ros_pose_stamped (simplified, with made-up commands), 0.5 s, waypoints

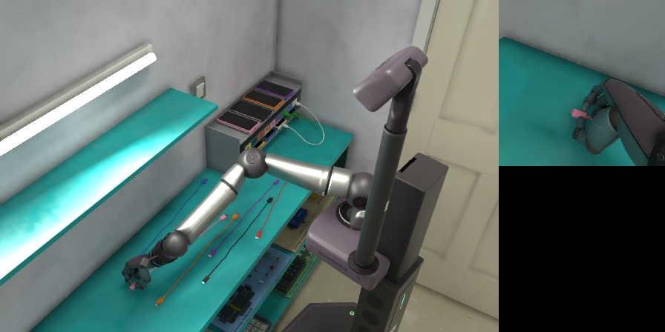R 487 595 837, -7 38 -92, 98 18 0, 2, tips 18 34 106, 18 58 108, 7 44 64, -10 42 58, -22 41 53. Base. Camera -438 1069 2165, 52 -57 -64, -73 -68 1
pose: {position: {x: 0.4867, y: 0.5949, z: 0.8370}, orientation: {x: -0.627, y: -0.753, z: -0.127, w: 0.153}}
gripper: {position: 0.0019}
thumb: {thumb_x: 0.0176, thumb_y: 0.0341, thumb_z: 0.1061}
index: {index_x: 0.0183, index_y: 0.0576, index_z: 0.1085}
middle: {middle_x: 0.0067, middle_y: 0.0443, middle_z: 0.0645}
ring: {ring_x: -0.0100, ring_y: 0.0423, ring_z: 0.0580}
little: {little_x: -0.0218, little_y: 0.0414, little_z: 0.0526}
base: {forward: 0.0000, left: 0.0000, turn_left: 0.000}

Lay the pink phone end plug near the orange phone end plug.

pose: {position: {x: 0.4203, y: 0.6486, z: 0.8049}, orientation: {x: -0.622, y: -0.757, z: -0.129, w: 0.153}}
gripper: {position: 0.0001}
thumb: {thumb_x: 0.0178, thumb_y: 0.0372, thumb_z: 0.1048}
index: {index_x: 0.0187, index_y: 0.0538, index_z: 0.1068}
middle: {middle_x: 0.0067, middle_y: 0.0444, middle_z: 0.0645}
ring: {ring_x: -0.0100, ring_y: 0.0424, ring_z: 0.0580}
little: {little_x: -0.0215, little_y: 0.0414, little_z: 0.0528}
base: {forward: -0.0001, left: 0.0002, turn_left: 0.000}
